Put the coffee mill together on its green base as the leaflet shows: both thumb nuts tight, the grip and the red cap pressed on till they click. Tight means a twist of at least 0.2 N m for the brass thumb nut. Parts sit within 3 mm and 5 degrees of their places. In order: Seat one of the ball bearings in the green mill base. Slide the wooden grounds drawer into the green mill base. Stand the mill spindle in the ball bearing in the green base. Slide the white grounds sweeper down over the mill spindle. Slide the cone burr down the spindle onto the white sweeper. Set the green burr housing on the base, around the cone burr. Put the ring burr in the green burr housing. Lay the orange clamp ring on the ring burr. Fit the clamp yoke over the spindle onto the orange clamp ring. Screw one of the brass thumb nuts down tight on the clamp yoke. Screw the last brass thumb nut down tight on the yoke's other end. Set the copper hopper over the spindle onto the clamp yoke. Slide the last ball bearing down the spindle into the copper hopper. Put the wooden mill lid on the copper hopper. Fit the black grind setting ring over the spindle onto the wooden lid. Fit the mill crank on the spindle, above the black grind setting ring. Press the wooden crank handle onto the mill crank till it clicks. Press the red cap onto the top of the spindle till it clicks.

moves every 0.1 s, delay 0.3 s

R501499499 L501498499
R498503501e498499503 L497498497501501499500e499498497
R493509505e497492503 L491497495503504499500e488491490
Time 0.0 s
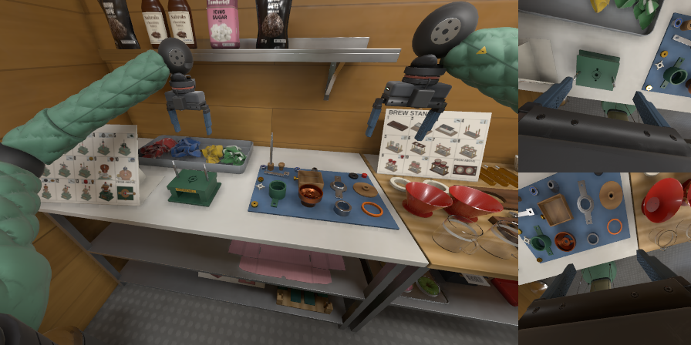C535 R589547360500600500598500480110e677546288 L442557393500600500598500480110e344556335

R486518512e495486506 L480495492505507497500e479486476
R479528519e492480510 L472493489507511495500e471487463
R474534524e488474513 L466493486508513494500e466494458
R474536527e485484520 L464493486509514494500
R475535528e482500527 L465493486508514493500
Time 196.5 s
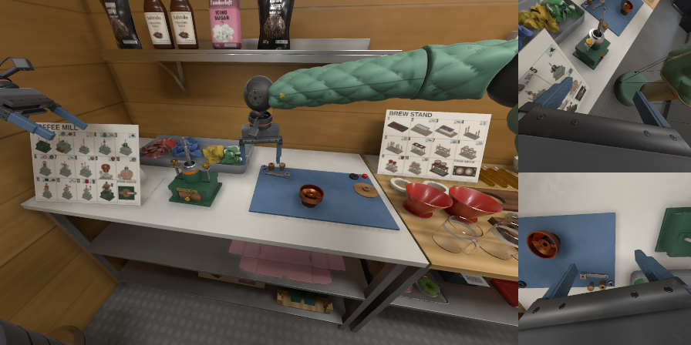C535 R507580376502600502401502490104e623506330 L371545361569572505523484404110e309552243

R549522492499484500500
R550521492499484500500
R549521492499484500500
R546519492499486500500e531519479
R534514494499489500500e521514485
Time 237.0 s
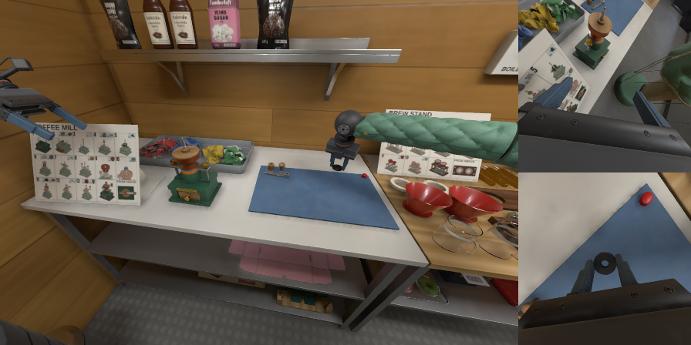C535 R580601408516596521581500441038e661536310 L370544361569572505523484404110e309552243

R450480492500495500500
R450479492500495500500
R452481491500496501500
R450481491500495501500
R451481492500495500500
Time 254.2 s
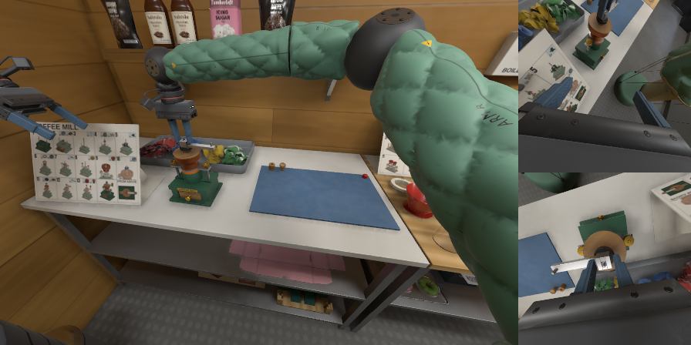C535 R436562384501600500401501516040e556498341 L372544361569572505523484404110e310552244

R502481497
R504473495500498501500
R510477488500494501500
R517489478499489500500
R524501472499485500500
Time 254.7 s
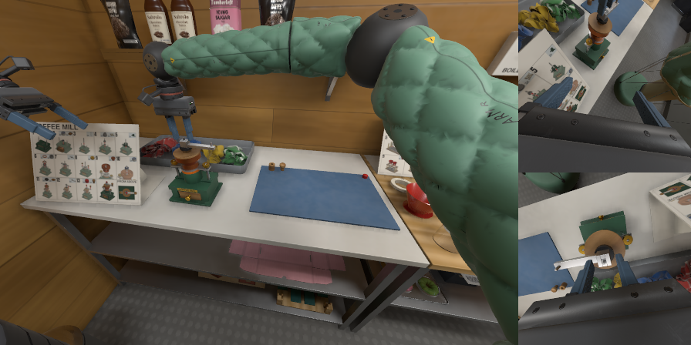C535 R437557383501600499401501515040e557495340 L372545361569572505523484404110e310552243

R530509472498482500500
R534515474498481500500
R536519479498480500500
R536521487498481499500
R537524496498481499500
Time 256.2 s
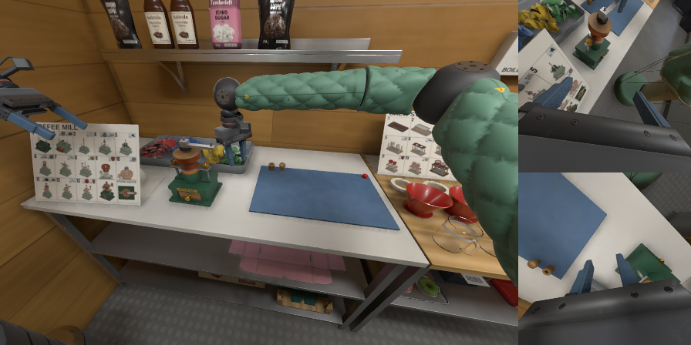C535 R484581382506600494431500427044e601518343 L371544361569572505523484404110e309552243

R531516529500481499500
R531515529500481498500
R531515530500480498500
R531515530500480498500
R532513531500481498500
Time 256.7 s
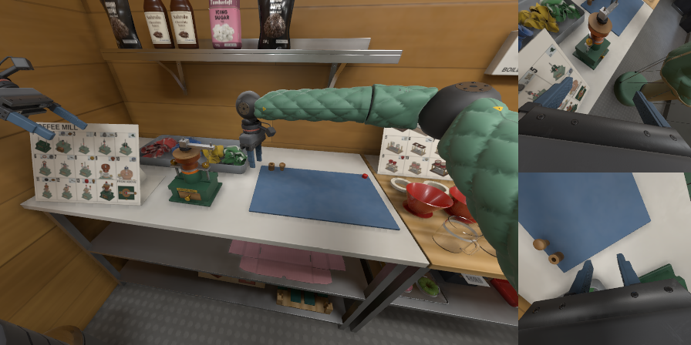C535 R500591397511599495461500408044e608526343 L371544361569572505523484404110e309552243

R532511530500481498500e502509501
R532511529500481498500e502510501
R533510529500481498500e503509500
R528508524501484499500
R520503516501489499500
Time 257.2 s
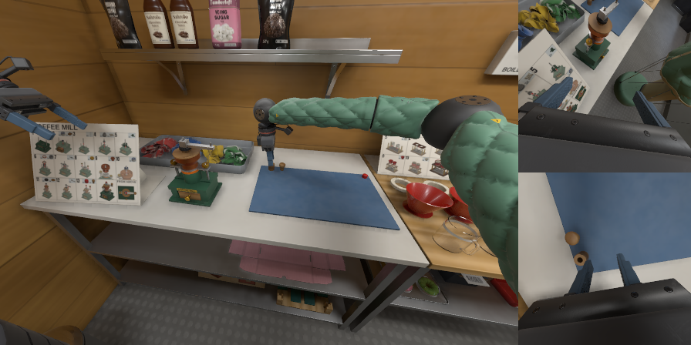C535 R516600414516599499497500400044e612532342 L371544361569572505523484404110e309552243

R512501509501494499500
R506500504500497500500
hold
hold
hold
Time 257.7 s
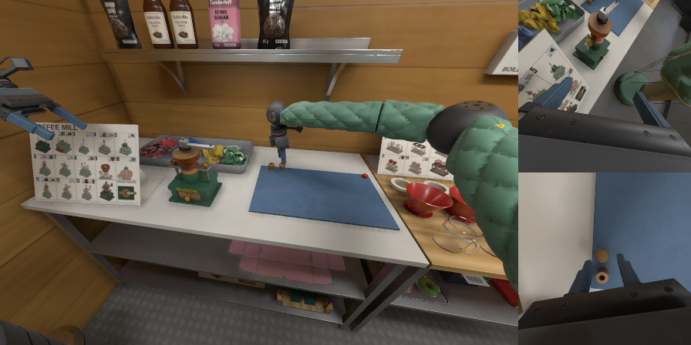C535 R527603424517598503518500402044e614533342 L371544360569572505523484404110e309552243

R501503499
R502509500
R502516500
R502518500501500500500
R502514500
R502507499
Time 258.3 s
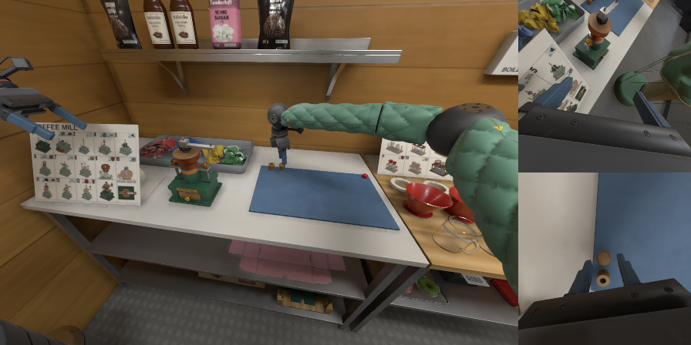C535 R528606425517599503518500402044e615536342 L371544361569572505523484404110e309552243

hold
R500499499
R500499499500499500473
hold
R501499499500500500500
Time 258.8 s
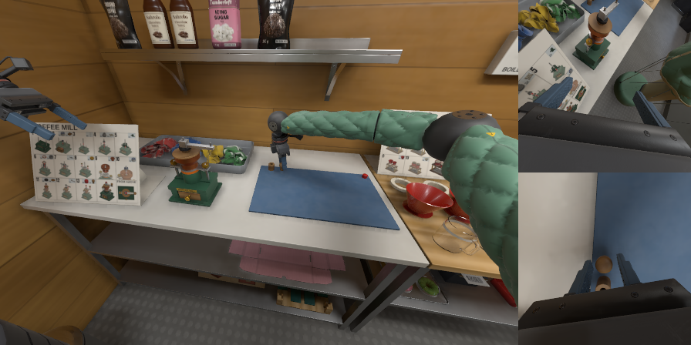C535 R528612425517598503518500402044e615538342 L371544360569572505523484404110e309552243

R501498499
hold
hold
R500492498
R499484496500499500500
R495474488500495500500
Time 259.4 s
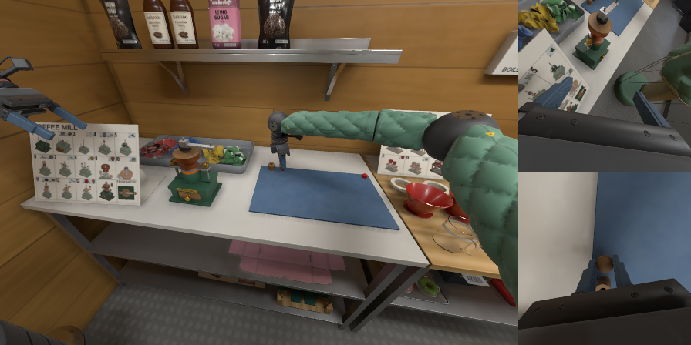C535 R528612425517598503519500402028e615538342 L371544361569572505523484404110e309552243

R491468480500490500500
R485465472500486500500
R480464467500483500500
R476464466500482500500
R475466468499482500500
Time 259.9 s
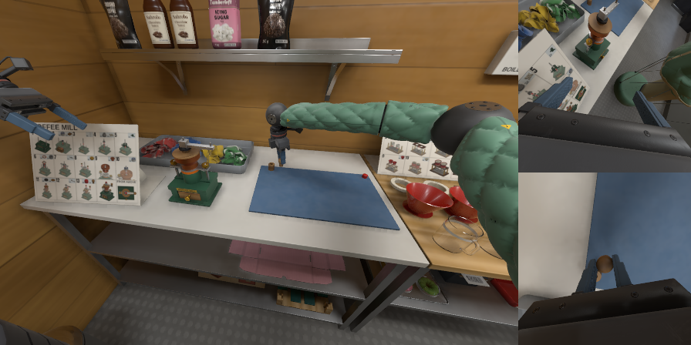C535 R523597416517598507535500406028e617531340 L371544360569572505523484404110e309552243

R472467469499482500500e489484501
R470467470500482500500e485482502
R467465472500482500500e482483503
R467467474499482500500e479487505
R465468475499482500500e477488506
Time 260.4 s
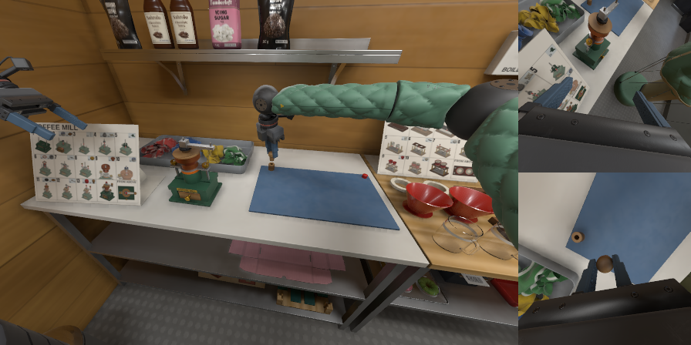C535 R508580399514598512564500423028e615520338 L371544361569572505523484404110e309552243

R462468476500482501500e475488506
R461470478500482501500e472488506
R459471479500481500500e468489507
R458471482500482500500
R456473484500482500500
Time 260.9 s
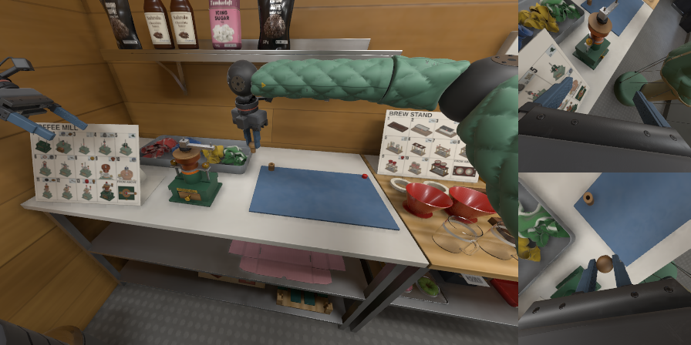C535 R490565388509598515584500446028e605511340 L371544361569572505523484404110e309552243

R454478489500482500500
R455482492500483501500
R466488496500488501500
R478494499500492500500
R489498500500496500500
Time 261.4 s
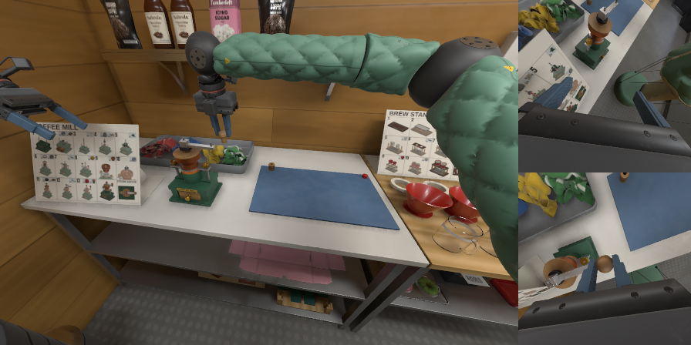C535 R466553381504598517597500476028e587507343 L371544361569572505523484404110e310552244

R496500499501498501500
R500500499
R501501499
hold
hold
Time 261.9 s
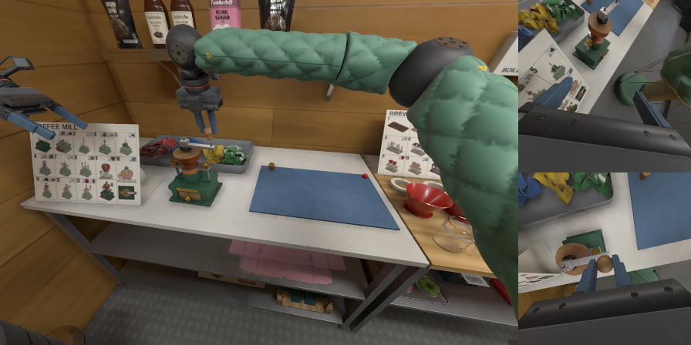C535 R460552381502598518599501484028e582507344 L372544361569572505523484404110e310552244

hold
hold
R501501498
R501504498
R501507499
R501509499
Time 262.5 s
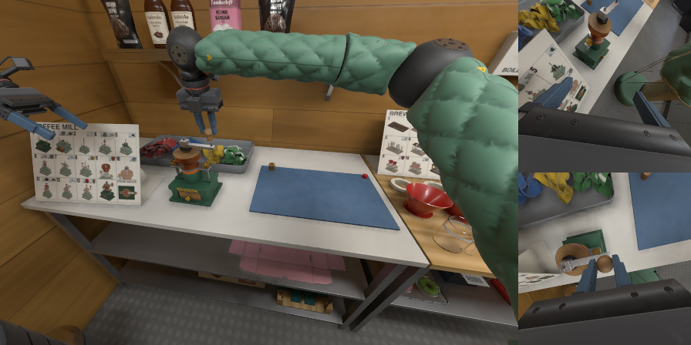C535 R460553381502598518599500484028e582508344 L372544361569572505523484404110e310552244

R501509498
R501508498
R501505498
R500503499
hold
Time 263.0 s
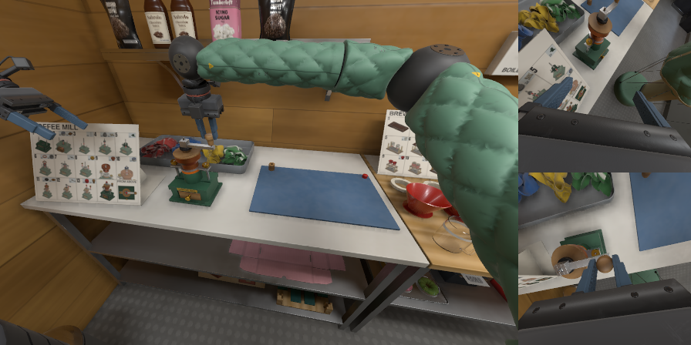C535 R460558381502598518599500484028e583510345 L372544361569572505523484404110e310552244

hold
R501501499
R501499499
R501497499
R501495499
R501495499500500499500
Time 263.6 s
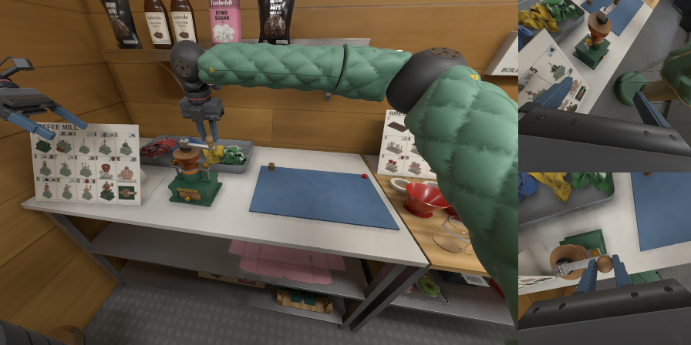C535 R460558381502598518599501484028e583511345 L371544361569572505523484404110e310552244

R501495499
hold
R501497498
hold
hold
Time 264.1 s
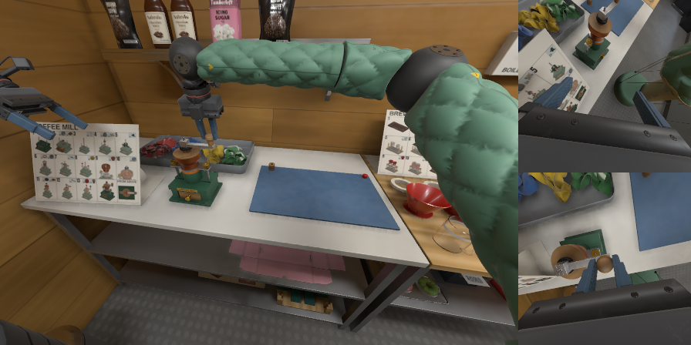C535 R460557381503598518599500484028e582510345 L372544361569572505523484404110e310552244

hold
R501500499
R501501499
R501502499
R501503499500500499516
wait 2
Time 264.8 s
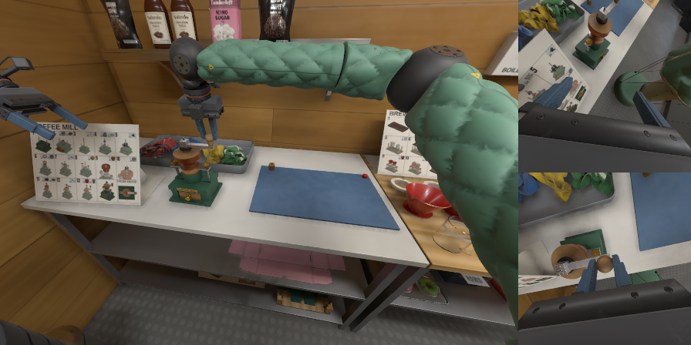C535 R460557381502598518599501484028e583510345 L372544361569572505523484404110e310552244

hold
R501497498
R501492497
R503485497
R512479498
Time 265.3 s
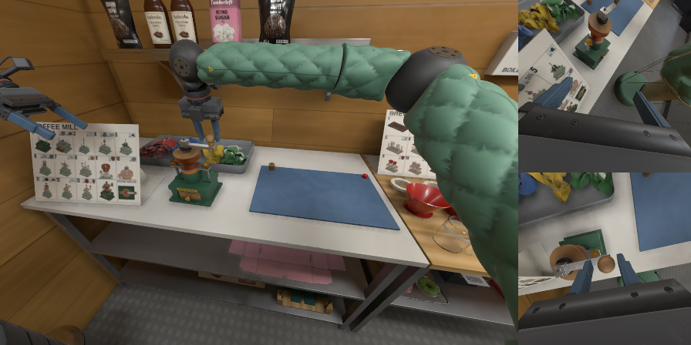C535 R460558381503598518599500484044e582510345 L372544361569572505523484404110e310552243

R524478500
R538485504e527496493
R548497507
R552508508499501500500
R552515508
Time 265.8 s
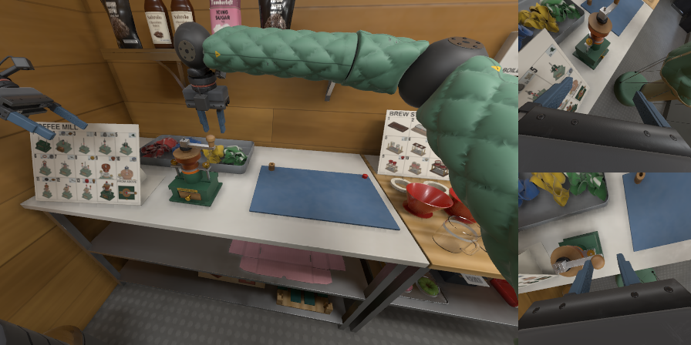C535 R469550382503598518599500485044e591506342 L372544361569572505523484404110e310552244

R551518508
R550518508
R551519507
R551519507
R552518508500501500500e535515486
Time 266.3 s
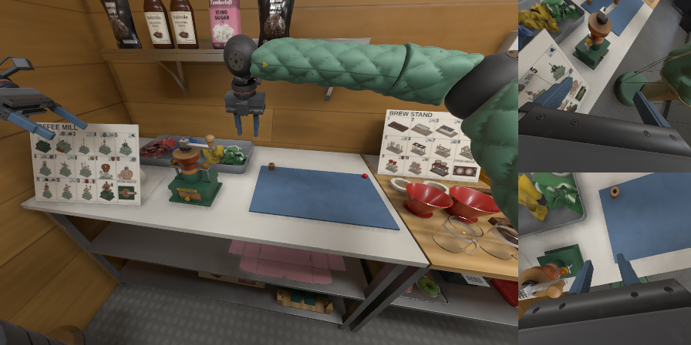C535 R496558387503599517599500484044e614514337 L371544361569572505523484404110e309552243

R550518508500501500491
R551518508
R552519508
R551518508
R552519508500501500500
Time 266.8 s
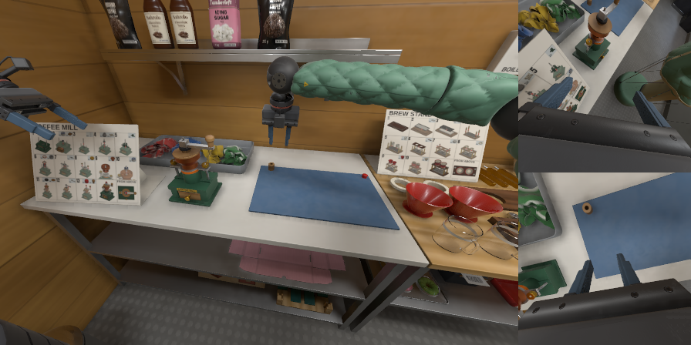C535 R523569392503599517599500483035e635522328 L371544361569572505523484404110e309552243

R552519508e528515481
R552519508e526514481
R552519508e524514481
R550519508
R552519509
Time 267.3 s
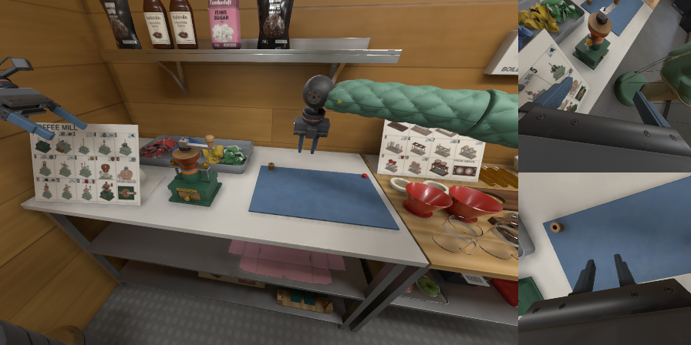C535 R552581398503599517598500482035e653531317 L371544361569572505523484404110e309552243

R552519508501501500500
R551518507
R551518508
R551519508e514510484
R551519508500501500500
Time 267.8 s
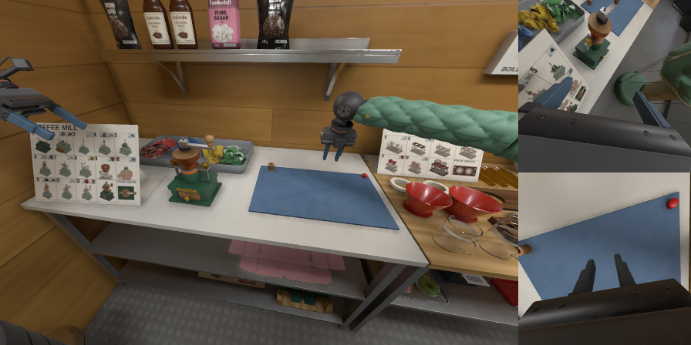C535 R576590403503598517598500481035e666538305 L371544361569572505523484404110e309552243

R551518508
R551519508
R550518508
R547517507500501499500
R536513505
